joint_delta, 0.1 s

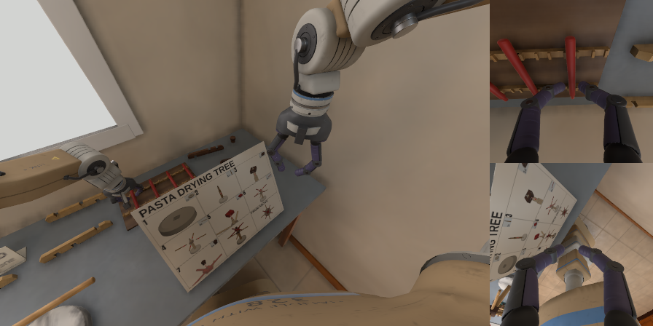R joints 146 25 -116 122 -64 42 -48, 308 -197 336, 0 0 -100, -61 -79 0, 22, tips 0 -19 146, 0 19 146. L joints 87 17 -119 53 -53 -6 64, 578 302 49, 35 15 -93, -38 93 0, 20, tips 0 19 146, 0 -17 147. Torso joints 521. Base. Camera 98 -24 612, 67 -21 -72, -29 -96 0

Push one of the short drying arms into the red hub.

R500500500500500500500501i500500500 L479491496474517501491501t500500500i500499500
